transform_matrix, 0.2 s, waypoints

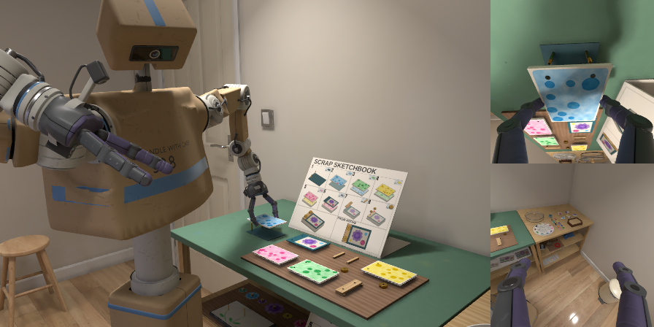R 318 -411 482, 80 28 -53, 40 -91 14, 126, tips 0 -74 146, 0 74 147. L 93 599 60, 37 -21 -91, 48 88 0, 85, tips 0 50 146, 0 -51 147. Base. Camera 638 -857 597, -39 90 -20, 92 39 -3
right matrix: 0.442 0.402 0.802 0.318 0.321 -0.906 0.277 -0.411 0.838 0.135 -0.529 0.482; gripper: 0.126; thumb: 0.000 -0.074 0.146; index: 0.000 0.074 0.147
left matrix: -0.795 0.482 0.368 0.093 0.435 0.876 -0.206 0.599 -0.422 -0.003 -0.906 0.060; gripper: 0.085; thumb: 0.000 0.050 0.146; index: 0.000 -0.051 0.147
base: 0.000 0.000 0.000

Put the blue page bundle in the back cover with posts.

right matrix: 0.442 0.402 0.802 0.317 0.321 -0.906 0.277 -0.411 0.838 0.135 -0.529 0.482
left matrix: -0.795 0.482 0.368 0.088 0.436 0.876 -0.205 0.601 -0.422 -0.003 -0.907 0.053; gripper: 0.070; thumb: 0.000 0.038 0.146; index: 0.000 -0.032 0.146
